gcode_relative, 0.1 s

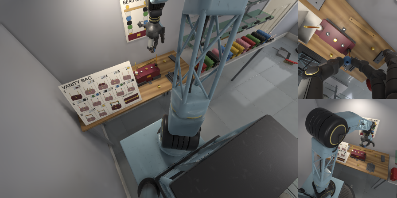R 607 -209 267, 2 -2 -100, 60 -80 3, 17, tips 0 -21 175, 30 98 175, 0 19 177, -30 95 176. Camera -2 170 799, 44 -25 -86, -49 -87 0

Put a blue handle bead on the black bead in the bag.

G91 G1 X-1.4 Y-6.1 Z-4.5 A0.2 B0.4 C0.3 S1.8
